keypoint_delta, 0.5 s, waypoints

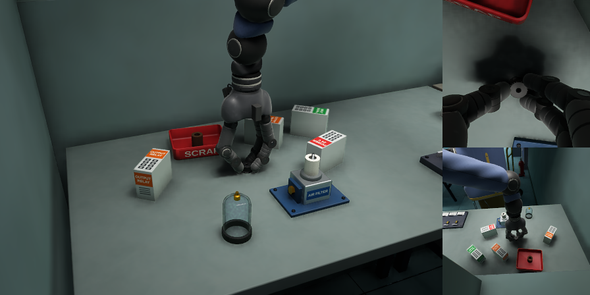R 48 459 761, 1 100 0, 89 -1 45, 13, tips 0 -19 176, 15 18 178, -15 16 178. Camera 482, -1 48 88, 100 1 0

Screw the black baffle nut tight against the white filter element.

R500474500511501506488501494t500509497i500492497m500492497
